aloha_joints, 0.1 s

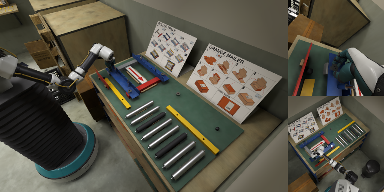R joints 33 17 84 44 -89 -45, 567 -262 60, 0 0 -100, 65 76 0, 14, tips 7 33 123, 24 63 125, 4 61 124, -10 41 57, -22 41 52. Torso joints 332. Base. Camera -34 -1068 757, 53 43 -73, 58 -81 -6
[0.580, 0.288, 1.460, 0.759, -1.554, -0.788, 0.14, 0.007, 0.033, 0.123, 0.024, 0.063, 0.125, 0.004, 0.061, 0.124, -0.010, 0.041, 0.057, -0.022, 0.041, 0.052, 0.332, 0.000, 0.000, 0.000]

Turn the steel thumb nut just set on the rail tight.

[0.558, 0.278, 1.499, 0.715, -1.537, -0.725, 0.00, 0.027, 0.069, 0.104, 0.021, 0.044, 0.117, 0.005, 0.045, 0.116, -0.010, 0.042, 0.056, -0.021, 0.041, 0.052, 0.332, 0.000, 0.000, 0.000]
